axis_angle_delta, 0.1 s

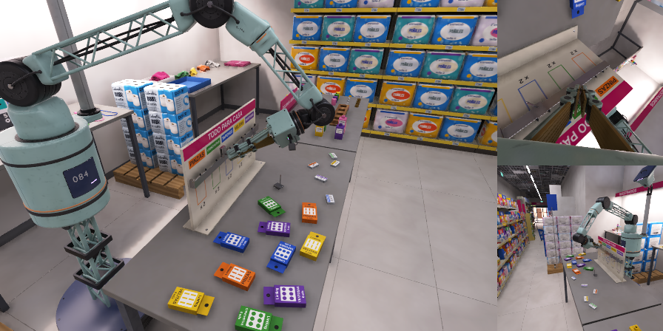R 641 248 1100, -79 -42 -45, -3 -70 71, 3. Base. Camera 1067 -562 1574, -36 79 -50, 91 41 -1

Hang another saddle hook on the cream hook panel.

position: -1.5 -0.5 -0.2; rotation: 0.19 0.97 -0.17 2.7; gripper: 0.0
base: 0.0 0.0 0.0
